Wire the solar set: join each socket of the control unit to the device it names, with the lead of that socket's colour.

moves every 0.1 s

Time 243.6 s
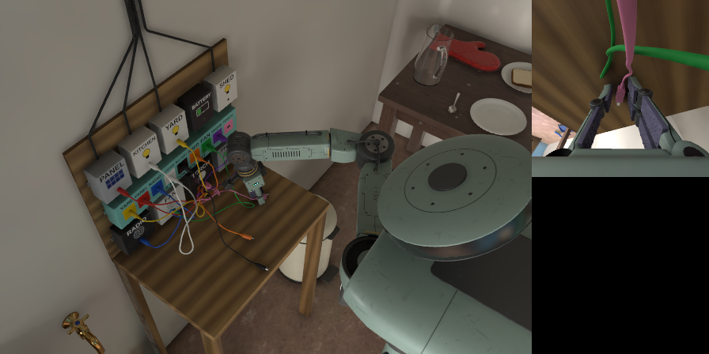C550 R492808490520597509460500591025e569742474

R497501500500511500500
R494502500
R495502499
hold
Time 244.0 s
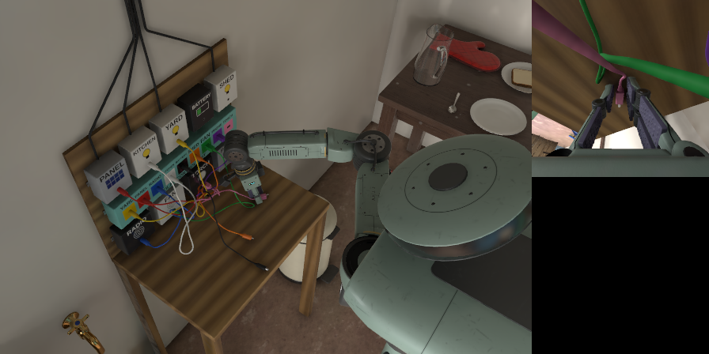C550 R491808490521597507469500595021e567743475

hold
R499501499499500500479
hold
hold
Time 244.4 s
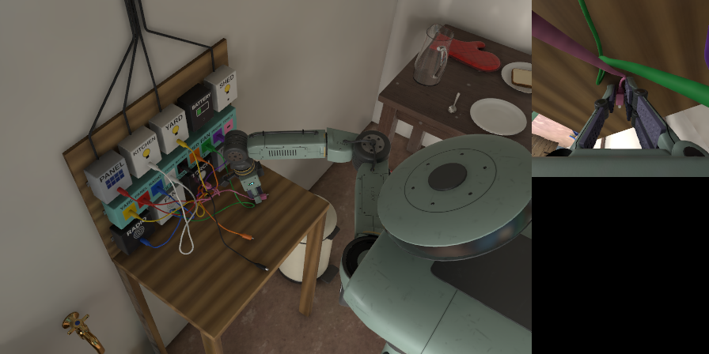C550 R491808490521598507469500595013e567743475

R500501500500499500500
hold
hold
hold
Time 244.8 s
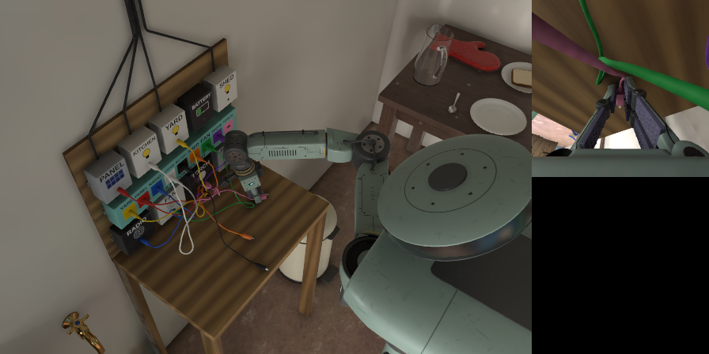C550 R490808490521598507469500595012e567743475

hold
R503492500499499503500
R506482499498497506500e519491495
R509473499498494508500e525489493
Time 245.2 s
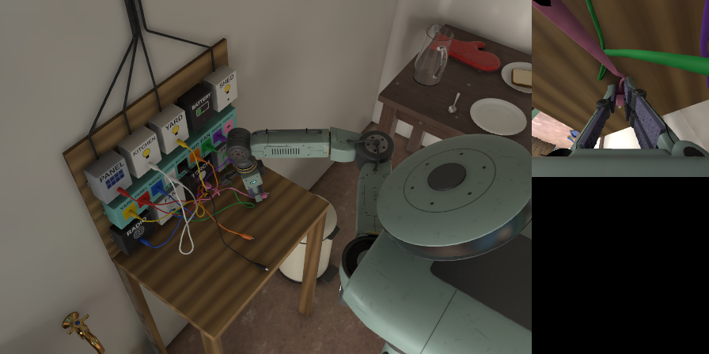C550 R492805490517598506467500594011e570742474

R510469499497489508500
R509468501498478506500
R507467504499467504500
R505470505501459503500e513496495
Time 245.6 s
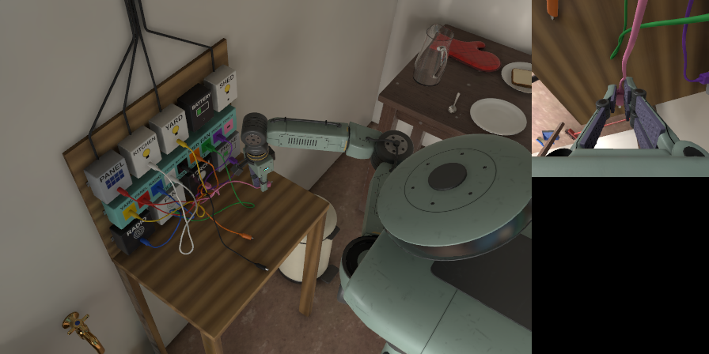C550 R495792490506600507441498581011e580739471

R503473506502456502500e514497495
R501474508504453504500e515501495
R499476510505454507500e518507495
R497479512505456513500e523520495
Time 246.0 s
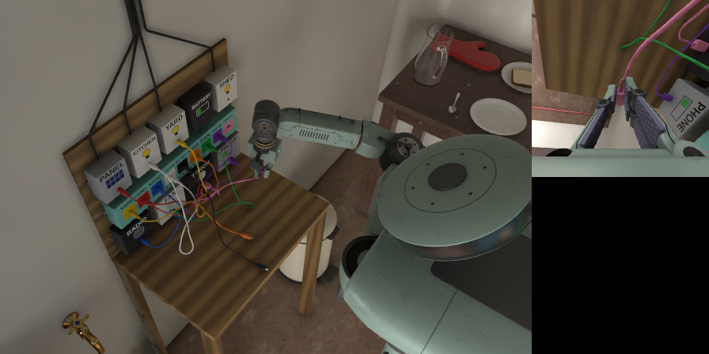C550 R496781493493599512405490530011e586739469

R496481514504458518500e524529495
R494482516502460523500
R492484517500462526500
R491486517495464529500
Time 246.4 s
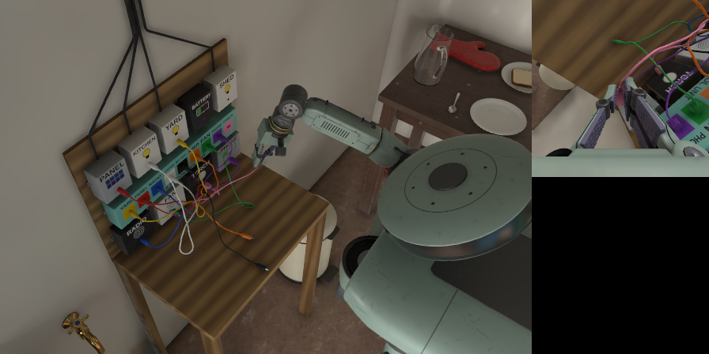C550 R493773499460591501411461475011e594754468

R491486518490467530500
R490488519484472532500e474541508
R489490519479477533500e464536510
R488493521474483534500e459535508
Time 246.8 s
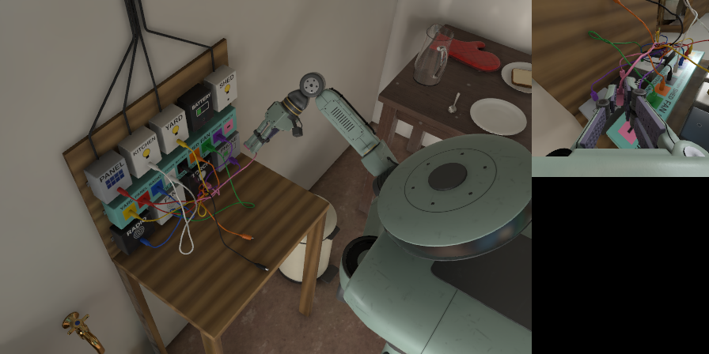C550 R490768507431562463452422459011e585772471

R487495521471490533500e458533506
R487497521472497529500e464529503
R486497520476501523500
R486498516483497515500
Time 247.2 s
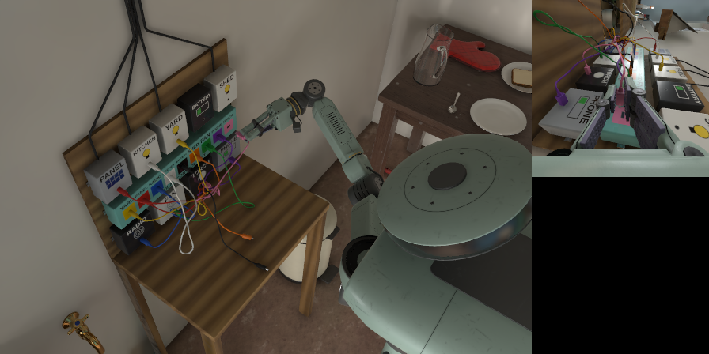C550 R485767516419513443491401490011e570783472

R487499512489492508500
R491499506496493503500
hold
R500500500500500500500
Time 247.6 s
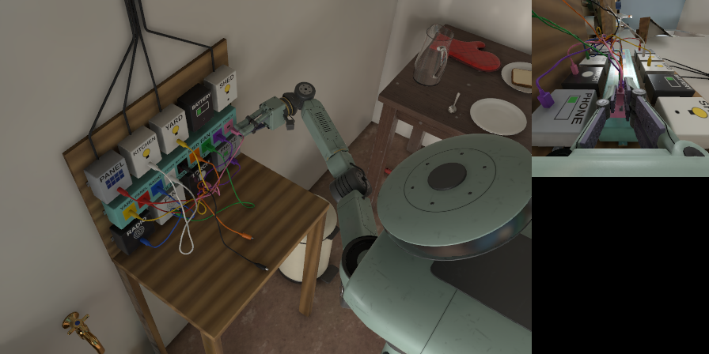C550 R481766519423500436500400500011e558779474

hold
R500500500
hold
hold
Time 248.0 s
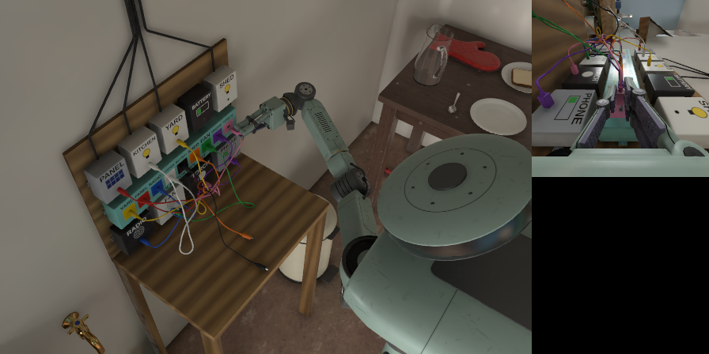C550 R481766519423500436500400500011e559779474

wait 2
R499499501500501500500
R498498502501502499500
R498498502501502499500
R497499503500501500500
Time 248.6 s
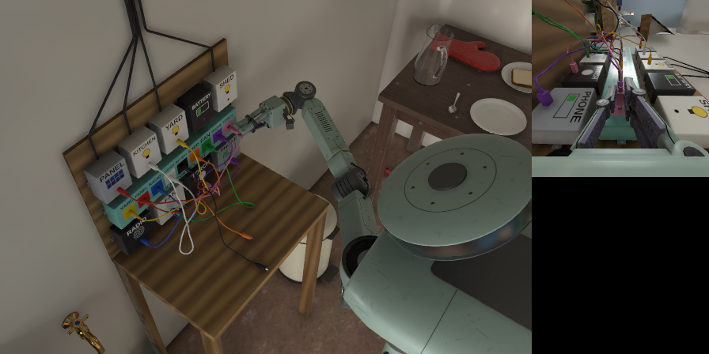C550 R480766519422502437499400499011e559779474

R497500503499499501500
R496500503499498501500
hold
R500500500
